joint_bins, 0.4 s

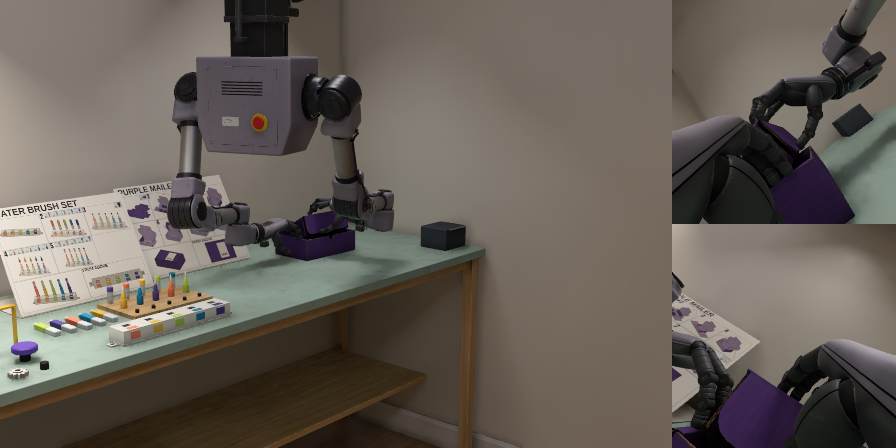R joints 23 -6 64 89 -89 -93, 483 49 121, -2 84 -55, -1 55 84, 57, tips 15 13 124, 24 83 125, 5 87 125, -14 85 122, -36 84 110. L joints -28 -7 112 79 -25 -88, 400 100 58, 67 -27 -69, -64 26 -72, 47, tips 15 -16 124, 23 -78 125, 5 -78 125, -14 -78 122, -35 -78 110. Torso joints 612. Base. Camera -2168 -1206 693, 89 40 -19, 41 -91 0

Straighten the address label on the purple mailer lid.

122 119 152 85 128 147 97 129 134 127 128 124 128 128 124 128 129 124 128 129 124 128 128 128 128 128 128 128 85 128 128 128 128 128 128 128 128 128 128 128 128 128 128 128 128 128 128 128
